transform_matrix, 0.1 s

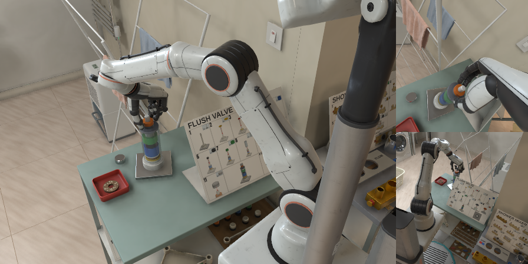R 724 18 229, 1 1 -100, 28 -96 0, 45, tips 21 33 176, 34 100 178, 9 100 178, -14 57 93, -31 55 83. Base. Camera -233 575 1035, 60 -50 -62, -65 -76 -3
matrix: 0.960 0.280 0.008 0.724 0.280 -0.960 0.007 0.018 0.010 -0.005 -1.000 0.229; gripper: 0.045; thumb: 0.021 0.033 0.176; index: 0.034 0.100 0.178; middle: 0.009 0.100 0.178; ring: -0.014 0.057 0.093; little: -0.031 0.055 0.083
base: 0.000 0.000 0.000

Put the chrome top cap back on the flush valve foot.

matrix: 0.960 0.280 0.009 0.724 0.280 -0.960 0.007 0.018 0.010 -0.004 -1.000 0.234; little: -0.030 0.055 0.084
